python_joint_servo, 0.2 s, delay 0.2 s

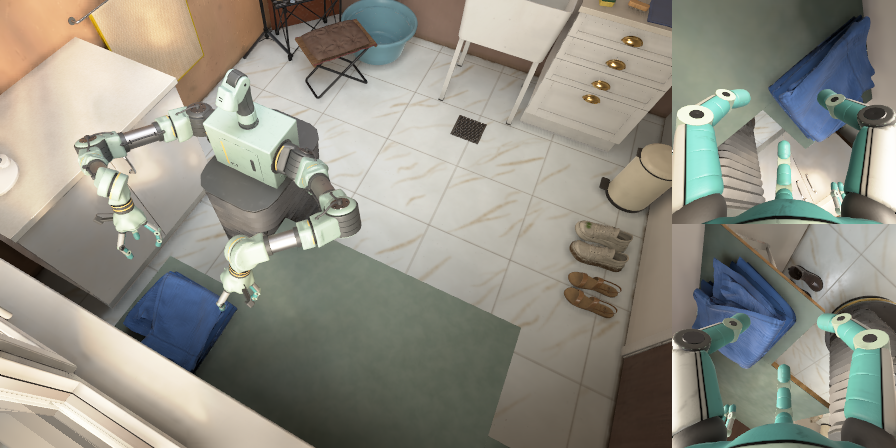R joints 99 32 -72 103 -128 116 27, 527 -100 984, 27 19 -94, -96 -7 -29, 84, tips 0 -50 147, 43 25 147, -43 25 147. L joints 133 50 -123 103 -91 81 19, 524 260 983, 27 -18 -95, 96 -4 28, 85, tips 0 50 146, 44 -25 146, -43 -25 146. Torso joints 222. Base. Camera 755 736 2183, -43 -24 -87, -48 88 0
right.servo_j([1.732, 0.559, -1.264, 1.791, -2.231, 2.030, 0.473])
right.gripper.move(0.084)
right.move_thumb(0.000, -0.050, 0.147)
right.move_index(0.043, 0.025, 0.147)
right.move_middle(-0.043, 0.025, 0.147)
left.servo_j([2.325, 0.864, -2.141, 1.796, -1.587, 1.409, 0.329])
left.gripper.move(0.085)
left.move_thumb(0.000, 0.050, 0.146)
left.move_index(0.044, -0.025, 0.146)
left.move_middle(-0.043, -0.025, 0.146)
torso.move(0.222)
base.move(0.000, 0.000, 0.000)

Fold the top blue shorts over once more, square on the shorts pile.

right.servo_j([1.723, 0.599, -1.249, 1.831, -2.227, 2.018, 0.472])
right.gripper.move(0.085)
right.move_thumb(0.000, -0.051, 0.147)
right.move_index(0.044, 0.026, 0.147)
left.servo_j([2.337, 0.903, -2.142, 1.821, -1.598, 1.402, 0.318])
left.gripper.move(0.086)
left.move_middle(-0.044, -0.025, 0.146)
